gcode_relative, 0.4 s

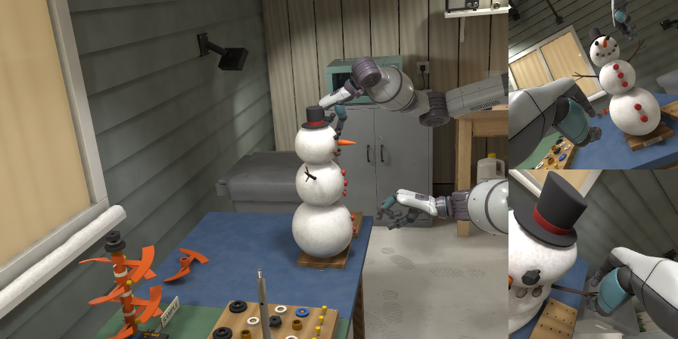R 827 -28 411, 11 -18 -98, 99 -10 13, 12, tips 21 35 153, 23 82 154, 9 54 92. L 614 258 190, 68 -13 -72, -73 -5 -68, 12, tips 22 -35 153, 23 -81 155, 9 -54 93. Base. Camera 484 1827 914, 31 -90 -32, -95 -30 -10

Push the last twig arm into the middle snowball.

T1 G91 G1 X-44.6 Y-73.1 Z0.2 A0.0 B0.0 C0.0 S12.5
T2 G91 G1 X-56.0 Y0.2 Z-0.2 A0.0 B0.0 C0.0 S11.9
